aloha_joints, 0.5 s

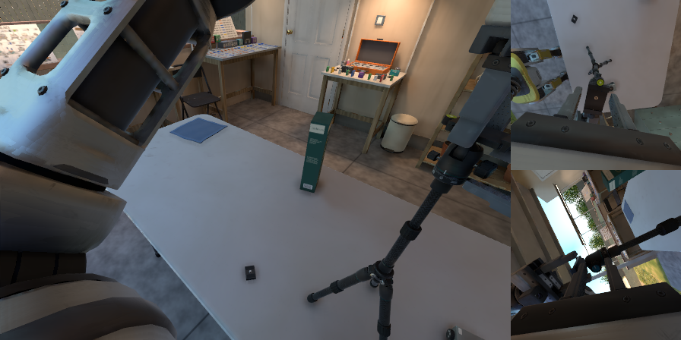R joints 64 61 -65 131 -98 10 104, 415 -33 473, 41 91 0, -22 10 -97, 32. L joints 125 8 -96 72 124 -100 -50, 428 -3 514, 0 0 -100, 91 -42 0, 50. Torso joints 477. Base. Camera 108 53 623, 62 49 -61, 62 -79 0
[2.186, 0.146, -1.671, 1.258, 2.156, -1.747, -0.875, 0.46, 1.125, 1.070, -1.133, 2.279, -1.708, 0.167, 1.823, 0.29, 0.477, 0.000, 0.000, 0.000]

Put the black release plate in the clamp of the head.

[2.246, 0.145, -1.672, 1.182, 2.199, -1.814, -0.900, 0.46, 0.901, 1.216, -0.895, 2.335, -1.108, 0.215, 1.232, 0.29, 0.477, 0.000, 0.000, 0.000]
